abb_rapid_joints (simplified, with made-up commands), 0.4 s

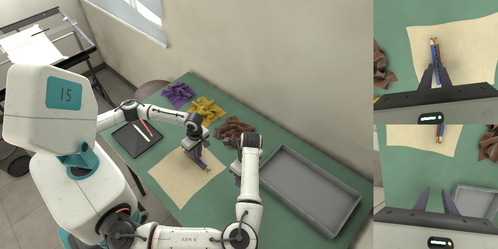R joints 103 51 -96 88 -82 94 -53, 505 -303 132, 0 0 -100, 100 1 0, 40. L joints 80 0 -80 68 77 -95 -25, 496 -43 33, 0 0 -100, -100 1 0, 21. Torso joints 274. Base. Camera 82 -532 1025, 40 52 -76, 74 -67 -7
T_ROB_R: MoveAbsJ [103.4,50.8,-96.5,88.4,-81.6,94.3,-53.1], v10, fine, tool0;
T_ROB_R: g_MoveTo 40.0;
T_ROB_L: MoveAbsJ [80.3,0.3,-80.4,67.6,77.4,-95.0,-24.7], v10, fine, tool0;
T_ROB_L: g_MoveTo 20.5;
Set_torso [274.1];
Set_base [0.0,0.0,0.0];

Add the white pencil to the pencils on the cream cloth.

T_ROB_L: MoveAbsJ [81.5,5.3,-78.5,74.6,79.0,-97.9,-23.0], v100, fine, tool0;
Set_base [-0.1,0.0,0.0];
